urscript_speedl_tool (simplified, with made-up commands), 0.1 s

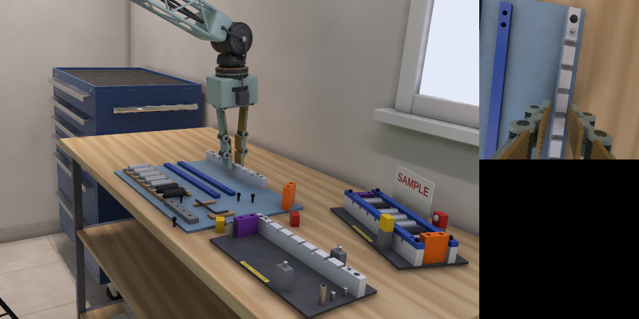R 4 374 1312, 7 100 6, 83 -9 55, 26. Base. Camera 429, 2 27 96, 100 -6 0

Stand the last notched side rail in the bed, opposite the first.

speedl(in_tool([-0.001, -0.008, 0.039, 0.00, 0.00, 0.00]), a=5)
rq_move(217)
set_base([0.000, 0.000, 0.00])
